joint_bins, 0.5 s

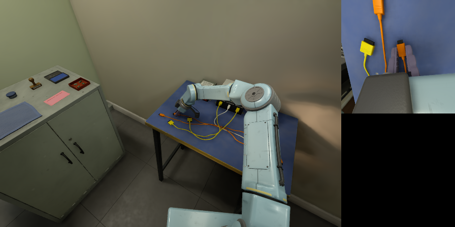R joints 14 68 51 79 -44 47 -63, 669 214 15, 5 45 -89, 99 -12 -1, 14. Torso joints 540. Base. Camera 21 192 679, 70 6 -71, 9 -100 0

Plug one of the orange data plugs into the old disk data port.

129 118 129 130 131 129 142 1 127 128 128 128
